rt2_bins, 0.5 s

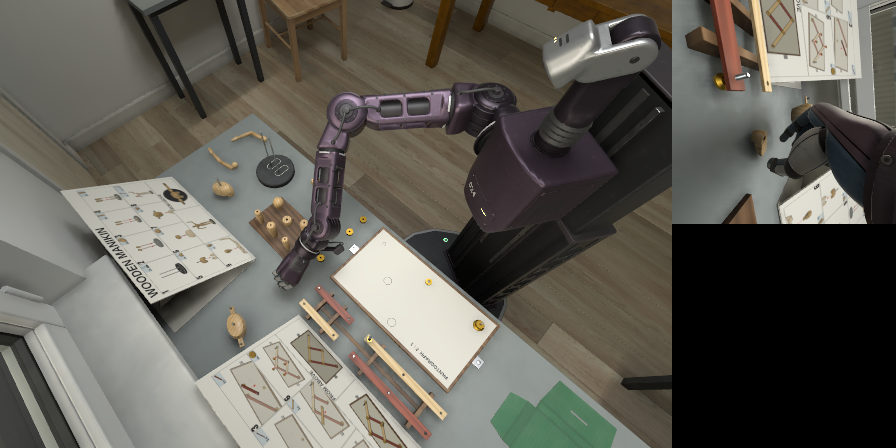R 598 9 754, 49 -22 -84, 51 86 7, 16, tips 12 20 104, 13 59 105, 5 36 62, -8 33 55, -18 33 50. Base. Camera 508 313 1606, -8 -45 -89, -98 21 -2

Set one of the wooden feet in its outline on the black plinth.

0 126 126 143 159 187 126 206 128 128 128 128 128 128 128 128 128 128 128 128 128 128 128 128 128 128
